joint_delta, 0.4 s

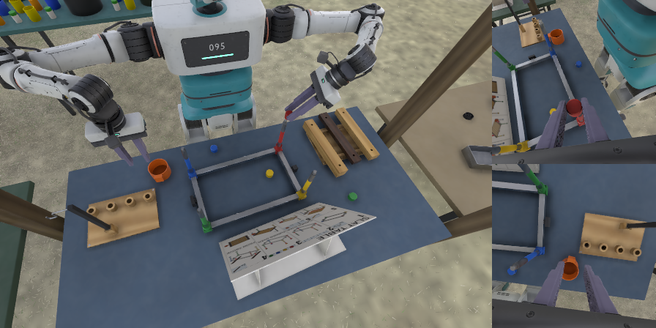R joints 109 68 -94 119 104 -99 50, 372 -300 248, 0 0 -100, 4 -100 0, 38. L joints 94 84 -84 125 128 -78 -61, 311 212 255, -10 -60 -79, -98 18 -1, 29. Torso joints 387. Base. Camera 806 -91 854, -48 15 -86, 25 97 3

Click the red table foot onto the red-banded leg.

L496493502504510492489490 B500500500
